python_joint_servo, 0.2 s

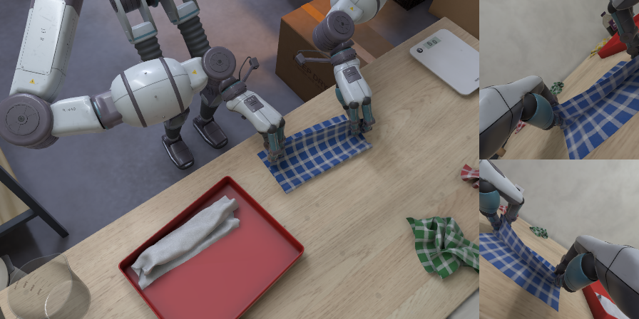R joints 82 48 -78 130 -3 -80 81, 678 -85 895, 47 1 -88, 88 4 47, 0, tips 18 52 153, 30 62 155, 4 59 154. L joints 93 55 -87 122 5 -57 72, 742 135 892, 47 0 -88, -84 30 -45, 0, tips 18 -54 153, 31 -63 155, 6 -64 156. Torso joints 429. Base. Camera 1067 -472 1790, -41 29 -87, 58 81 0
right.servo_j([1.423, 0.831, -1.368, 2.272, -0.046, -1.394, 1.417])
right.gripper.move(0.000)
right.move_thumb(0.018, 0.052, 0.153)
right.move_index(0.030, 0.062, 0.155)
right.move_middle(0.004, 0.059, 0.154)
left.servo_j([1.629, 0.957, -1.518, 2.131, 0.091, -0.996, 1.259])
left.gripper.move(0.000)
left.move_thumb(0.018, -0.054, 0.153)
left.move_index(0.031, -0.063, 0.155)
left.move_middle(0.006, -0.064, 0.156)
torso.move(0.429)
base.move(0.000, 0.000, 0.000)

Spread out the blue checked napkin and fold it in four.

right.servo_j([1.406, 0.833, -1.391, 2.276, -0.111, -1.393, 1.439])
right.move_thumb(0.026, 0.085, 0.137)
right.move_index(0.028, 0.038, 0.143)
right.move_middle(0.007, 0.050, 0.148)
left.servo_j([1.601, 0.963, -1.519, 2.137, 0.021, -0.988, 1.283])
left.move_thumb(0.026, -0.089, 0.137)
left.move_index(0.028, -0.040, 0.144)
left.move_middle(0.007, -0.050, 0.149)
